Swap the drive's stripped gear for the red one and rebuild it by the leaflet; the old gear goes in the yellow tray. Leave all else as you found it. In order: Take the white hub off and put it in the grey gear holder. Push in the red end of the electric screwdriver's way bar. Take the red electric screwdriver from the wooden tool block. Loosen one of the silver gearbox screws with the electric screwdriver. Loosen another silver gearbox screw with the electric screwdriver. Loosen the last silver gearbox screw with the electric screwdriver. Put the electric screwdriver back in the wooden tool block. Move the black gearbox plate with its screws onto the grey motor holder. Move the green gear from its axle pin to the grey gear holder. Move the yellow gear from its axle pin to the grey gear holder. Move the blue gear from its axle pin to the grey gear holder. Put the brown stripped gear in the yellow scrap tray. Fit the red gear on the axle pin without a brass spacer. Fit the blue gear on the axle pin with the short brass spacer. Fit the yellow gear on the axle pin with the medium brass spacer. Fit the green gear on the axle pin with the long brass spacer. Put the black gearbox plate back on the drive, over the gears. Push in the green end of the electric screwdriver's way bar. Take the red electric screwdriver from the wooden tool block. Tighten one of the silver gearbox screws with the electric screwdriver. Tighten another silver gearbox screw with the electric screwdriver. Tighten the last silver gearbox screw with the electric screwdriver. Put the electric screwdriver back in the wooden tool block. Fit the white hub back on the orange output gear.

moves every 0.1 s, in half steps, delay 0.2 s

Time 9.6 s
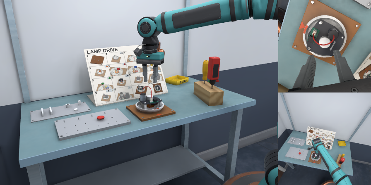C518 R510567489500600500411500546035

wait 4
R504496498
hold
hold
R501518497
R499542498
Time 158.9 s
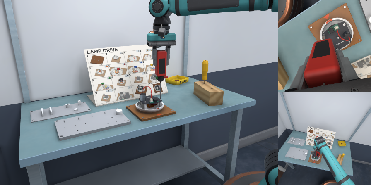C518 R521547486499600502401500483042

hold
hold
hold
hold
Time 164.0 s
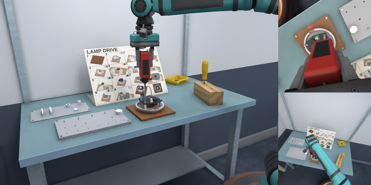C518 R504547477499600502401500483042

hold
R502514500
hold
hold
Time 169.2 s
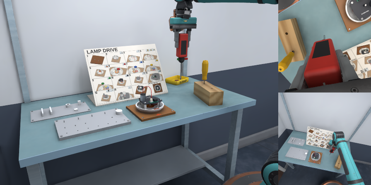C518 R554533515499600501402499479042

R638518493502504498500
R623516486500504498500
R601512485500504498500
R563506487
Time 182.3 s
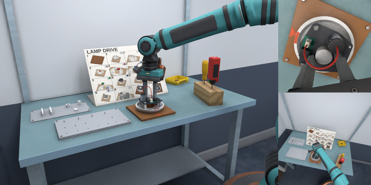C518 R510585489500600500412500547035

R502482499
hold
hold
hold
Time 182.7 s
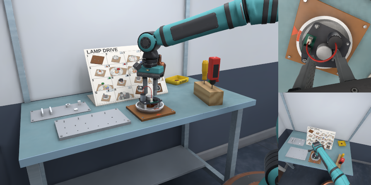C518 R510581490500600500412500547035

R502468499500500500535
R502436499
R502396499
R502378499
R502382499
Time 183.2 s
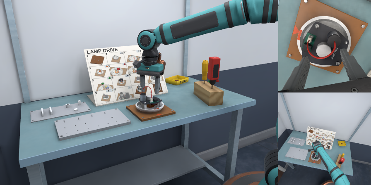C518 R510575490500600500412500547070

R502402499
R502438499
hold
hold
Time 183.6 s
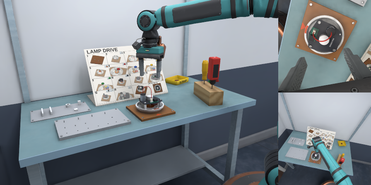C518 R510556490500600500412500547070

hold
hold
hold
hold
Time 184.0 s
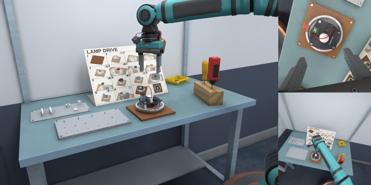C518 R510555490500600500412500547070

hold
hold
hold
hold
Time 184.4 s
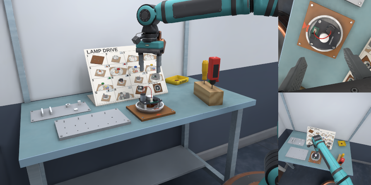C518 R510555490500600500412500547070

hold
hold
hold
hold
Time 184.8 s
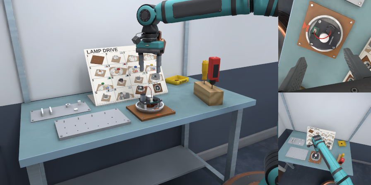C518 R510555490500600500412500547070

done
